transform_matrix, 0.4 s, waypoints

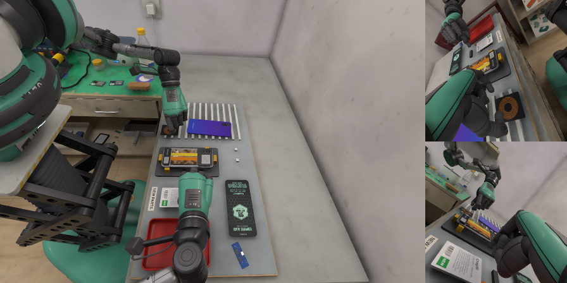R 432 -72 71, -1 64 -77, 1 77 64, 0, tips 21 44 81, 17 47 124, 6 44 74, -10 40 66, -22 38 60. L 357 156 48, 0 1 -100, -21 98 1, 24, tips 16 -20 107, 16 -75 108, 7 -43 73, -10 -40 65, -21 -39 59. Base. Camera 457 -335 538, 6 65 -75, 100 -2 6
right matrix: -1.000 0.008 -0.009 0.432 0.001 0.772 0.635 -0.072 0.012 0.635 -0.772 0.071; gripper: 0.000; thumb: 0.021 0.044 0.081; index: 0.017 0.047 0.124; middle: 0.006 0.044 0.074; ring: -0.010 0.040 0.066; little: -0.022 0.038 0.060
left matrix: -0.977 -0.213 -0.004 0.357 -0.213 0.977 0.014 0.156 0.001 0.014 -1.000 0.048; gripper: 0.024; thumb: 0.016 -0.020 0.107; index: 0.016 -0.075 0.108; middle: 0.007 -0.043 0.073; ring: -0.010 -0.040 0.065; little: -0.021 -0.039 0.059
base: 0.000 0.000 0.000

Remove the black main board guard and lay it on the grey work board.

right matrix: -1.000 0.009 -0.009 0.432 0.001 0.772 0.635 -0.073 0.012 0.635 -0.772 0.071; index: 0.017 0.047 0.125; little: -0.022 0.038 0.059
left matrix: -0.949 -0.314 0.003 0.364 -0.314 0.949 0.011 0.149 -0.006 0.010 -1.000 0.054; gripper: 0.030; thumb: 0.016 -0.015 0.107; index: 0.015 -0.078 0.107; middle: 0.007 -0.043 0.074; ring: -0.010 -0.040 0.066; little: -0.021 -0.039 0.060
